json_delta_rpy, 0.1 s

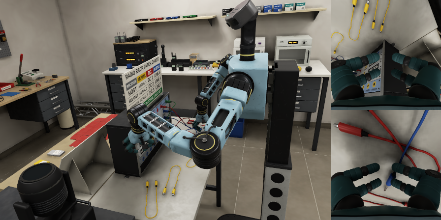R 341 -320 810, 0 0 -100, 94 34 0, 20, tips 19 -18 109, 19 18 109, -19 17 109, -19 -17 109. L 471 315 1037, 26 -29 -92, 74 67 0, 21, tips 19 18 109, 19 -19 109, -19 -19 109, -19 19 109. Base. Camera -21 1137 1607, 36 -85 -38, -93 -36 -8

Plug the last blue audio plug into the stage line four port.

{"right": {"thumb": {"thumb_x": 0.0, "thumb_y": 1.0, "thumb_z": 0.1}}}
